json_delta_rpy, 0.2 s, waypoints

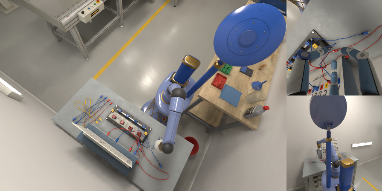R 531 119 222, -2 -9 -100, 95 31 -5, 40, tips 0 -28 146, 24 14 147, -24 14 147. Base. Camera 661 -23 1315, -35 -15 -92, -54 84 7

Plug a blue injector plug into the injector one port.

{"arm": {"position": {"x": 1.2, "y": 19.3, "z": -7.9}, "rotation": {"roll": 5.6, "pitch": 1.0, "yaw": -12.7}, "thumb": {"thumb_x": 0.0, "thumb_y": 0.6, "thumb_z": 0.5}, "index": {"index_x": 0.2, "index_y": 0.2, "index_z": 0.1}, "middle": {"middle_x": 0.1, "middle_y": -0.1, "middle_z": 0.0}}}
